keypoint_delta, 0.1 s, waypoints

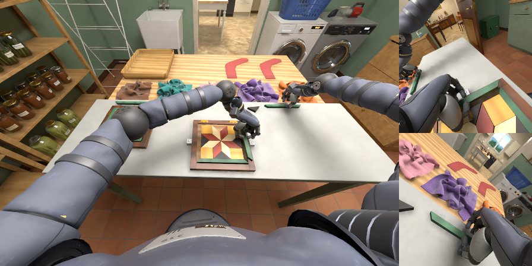R 459 484 556, -1 100 1, 1 -1 100, 10, tips 17 29 106, 18 64 108, 6 44 75, -10 40 66, -21 40 59. L 190 459 313, 0 96 -26, -100 1 3, 4, tips 18 -33 107, 18 -59 108, 7 -45 63, -10 -43 56, -22 -41 51. Camera 503, 0 80 60, 100 0 0

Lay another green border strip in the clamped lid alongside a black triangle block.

R500504500500500494500500503t500499500m500499499r500500500l500499501 L500510499501501506491501506t500494497i501506497m500500500r500500500l501501501
